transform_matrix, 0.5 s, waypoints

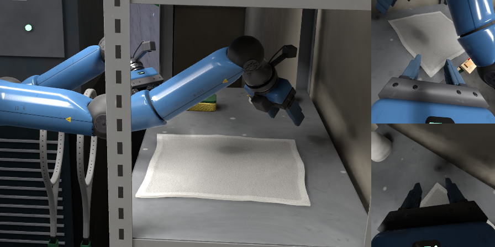R 677 -680 1444, 68 2 -73, 2 -100 0, 60. L 486 -472 1436, 0 -87 -50, -100 0 0, 59. Camera -360 -1473 1885, 64 69 -34, 74 -67 2
right matrix: 0.730 0.025 0.683 0.677 0.016 -1.000 0.018 -0.680 0.683 -0.002 -0.730 1.444; gripper: 0.060
left matrix: 0.001 -1.000 0.002 0.486 -0.499 -0.002 -0.866 -0.472 0.866 0.000 -0.499 1.436; gripper: 0.059

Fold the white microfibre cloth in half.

right matrix: 0.728 0.023 0.685 0.680 0.017 -1.000 0.015 -0.686 0.685 0.001 -0.729 1.406; gripper: 0.037
left matrix: -0.001 -1.000 0.004 0.483 -0.502 -0.003 -0.865 -0.482 0.865 -0.002 -0.502 1.404; gripper: 0.037
